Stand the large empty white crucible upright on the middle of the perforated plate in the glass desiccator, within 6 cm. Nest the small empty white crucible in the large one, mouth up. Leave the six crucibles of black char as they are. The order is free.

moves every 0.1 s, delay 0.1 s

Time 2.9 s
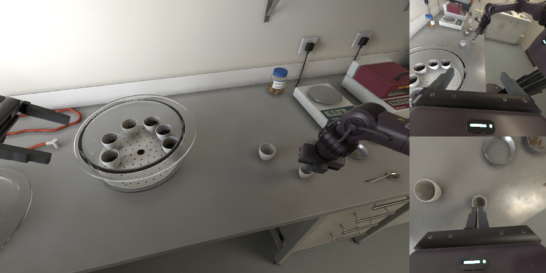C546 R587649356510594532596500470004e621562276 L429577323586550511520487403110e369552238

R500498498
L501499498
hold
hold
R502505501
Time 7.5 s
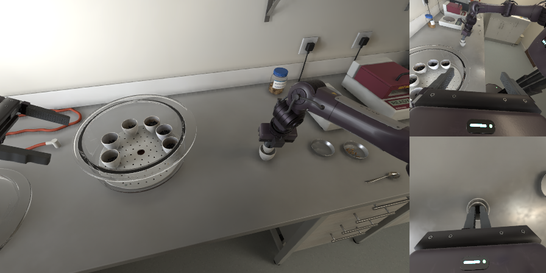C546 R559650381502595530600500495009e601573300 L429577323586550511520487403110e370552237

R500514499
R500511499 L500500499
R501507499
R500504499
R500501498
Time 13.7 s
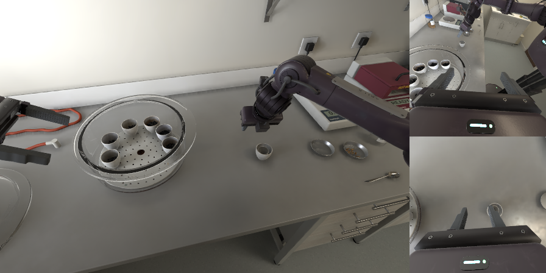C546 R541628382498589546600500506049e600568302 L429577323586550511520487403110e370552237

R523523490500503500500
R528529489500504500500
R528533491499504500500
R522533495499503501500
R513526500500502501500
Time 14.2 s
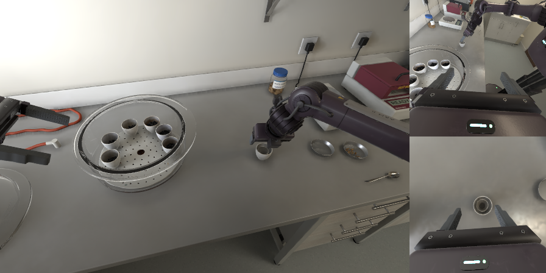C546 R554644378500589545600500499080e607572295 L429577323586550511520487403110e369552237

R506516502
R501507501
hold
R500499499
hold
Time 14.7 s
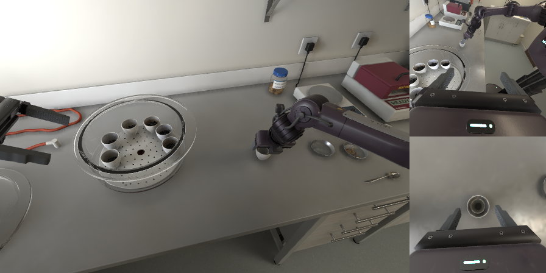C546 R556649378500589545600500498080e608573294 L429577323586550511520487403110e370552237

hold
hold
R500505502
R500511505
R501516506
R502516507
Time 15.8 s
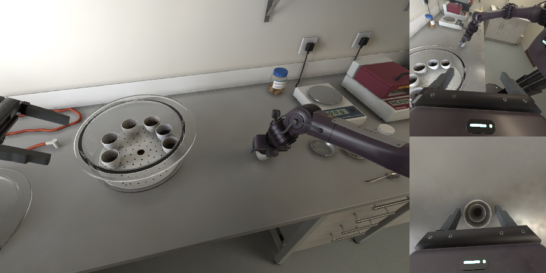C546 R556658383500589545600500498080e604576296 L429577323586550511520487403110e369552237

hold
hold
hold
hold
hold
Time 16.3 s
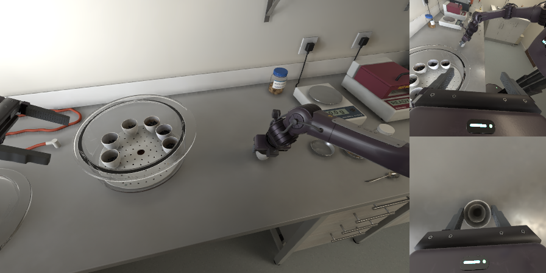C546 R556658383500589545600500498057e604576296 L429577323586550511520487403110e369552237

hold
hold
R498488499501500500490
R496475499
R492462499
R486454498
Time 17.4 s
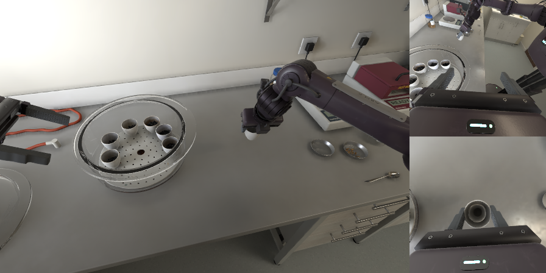C546 R536625382495589546600500510056e597568305 L429577323586550511520487403110e370552237

R453473498501491500500e473473522
R452475497501491500500e473472520
R451476497501491500500e470471519
R450480497501491501500e467470517
R449482497501491501500e465479514
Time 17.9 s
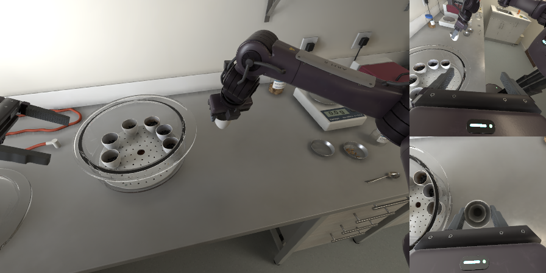C546 R509613382487588546596500527056e583553315 L429577323586550511520487403110e370552237

R448485497501490500500e462489512
R448489497500490500500
R448492497500490501500
R448493496500490501500
R447496496501490500500
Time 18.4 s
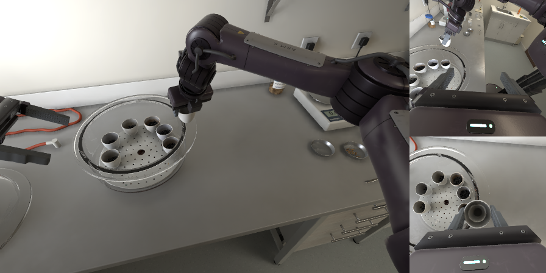C546 R479607381478588543590500545056e561548320 L429577323586550511520487403110e370552237

R447498497501490500500
R447500496500490501500
R448503496500490501500
R452514496500490500500
R459525497500491500500
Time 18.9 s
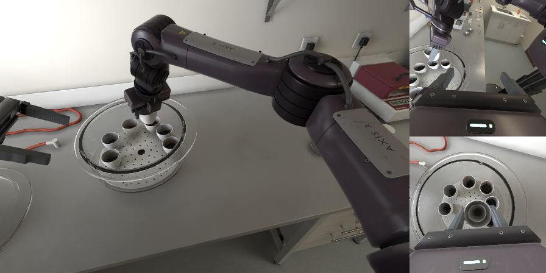C546 R452609380471588538580500560056e541548319 L429577323586550511520487403110e370552237

R472534497499494499500
R485539498498498499500
R494532498499500499500
R500521498
R503509498500500500500
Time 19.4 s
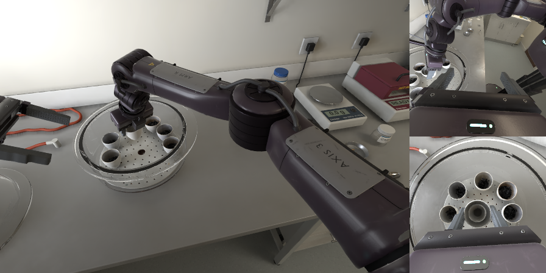C546 R440626379471589534576500565056e522555314 L430577323586550511520487403110e371552237

hold
hold
hold
hold
hold
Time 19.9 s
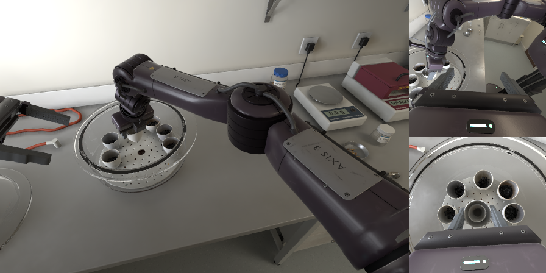C546 R440628380471589534576500565056e521557313 L430577323586550511520487403110e370552237

hold
R504499497
R505499497
hold
hold
hold
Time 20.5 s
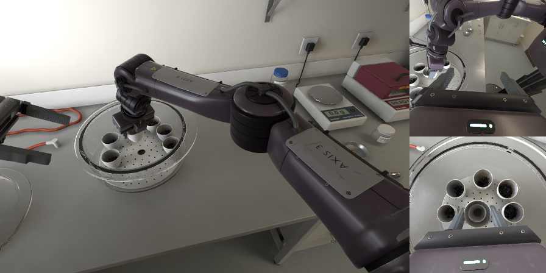C546 R440628379471589534576500565056e523557314 L430577323586550511520487403110e370552237

R501509498
R501519498
R501524498
R501524498
R502520498
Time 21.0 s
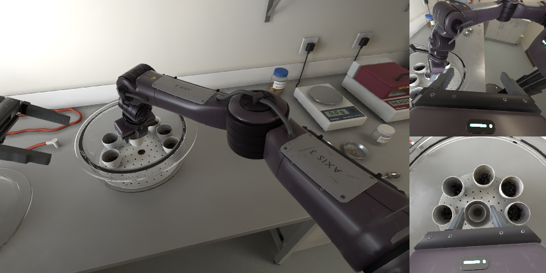C546 R440635379471590534576500565056e521561313 L430577323586550511520487403110e370552237

R502513498
R502509498
R502508497
hold
hold
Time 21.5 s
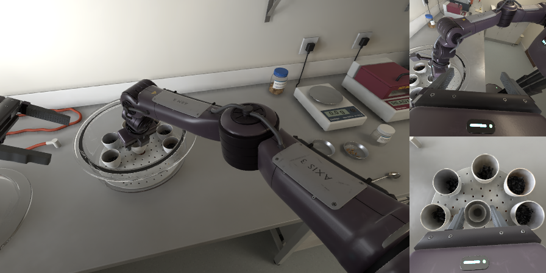C546 R440644379471589534576500565056e519565311 L430577323586550511520487403110e370552237

hold
R503501498499500500520
hold
hold
R503501497
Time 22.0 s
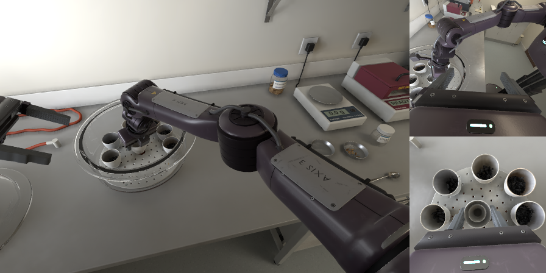C546 R439644380471589534576500565056e518565311 L430577323586550511520487403110e370552238

hold
hold
hold
hold
R504492496
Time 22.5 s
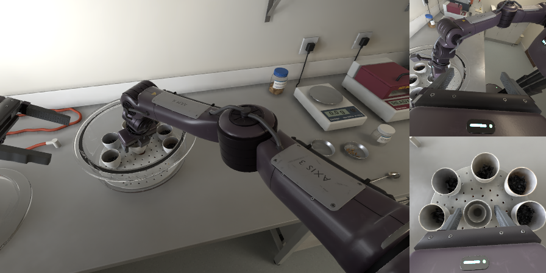C546 R440644379471590533576500565076e518565311 L430577323586550511520487403110e370552237

R506481494
R508468493501500500500
R508456492501500501500
R508450492502500502500
R507448492502500502500
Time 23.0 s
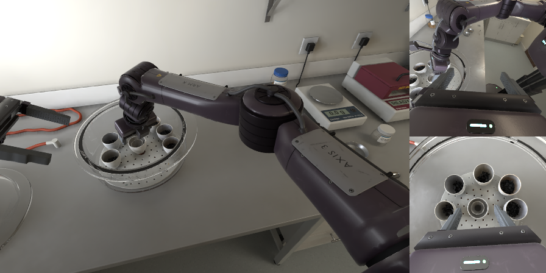C546 R442626376470588535576500565076e530556317 L430577323586550511520487403110e370552237

R506455493502500501500
R504467495501500501500
R503481497
R502492498
hold
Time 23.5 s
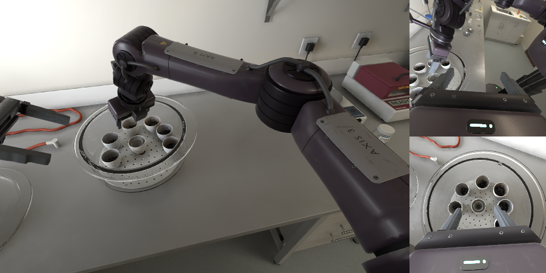C546 R444611375468587537576500565076e534550318 L430577323586550511520487403110e370552237

hold
hold
hold
hold
hold
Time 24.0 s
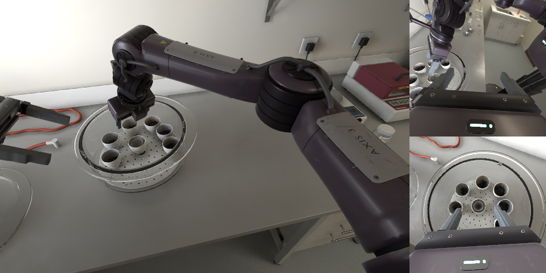C546 R444611374468587537576500565076e534549318 L430577323586550511520487403110e370552237

hold
hold
hold
hold
hold
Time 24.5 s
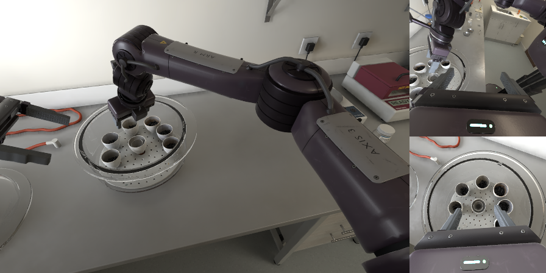C546 R444611375468587537576500565076e534549318 L430577323586550511520487403110e370552237

done
